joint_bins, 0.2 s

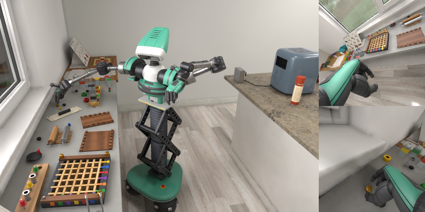R joints 71 76 -81 65 -132 68 -62, 469 -713 44, 34 -11 -94, -32 -95 0, 22, tips 15 21 124, 15 72 125, 6 43 74, -10 40 66, -21 39 60. L joints 54 131 -31 124 126 -61 -1, 319 397 326, 0 0 -100, -99 16 0, 10, tips 15 -29 124, 15 -64 125, 7 -44 74, -10 -40 66, -22 -39 60. Torso joints 341. Base. Camera 1378 1208 962, -68 -58 -44, -65 76 -1

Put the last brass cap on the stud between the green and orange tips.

124 128 126 128 128 124 132 58 128 128 128 128 128 128 128 128 128 128 128 128 128 128 128 128 128 128 128 128 128 128 26 128 128 128 128 128 128 128 128 128 128 128 128 128 128 128 128 128 128 128
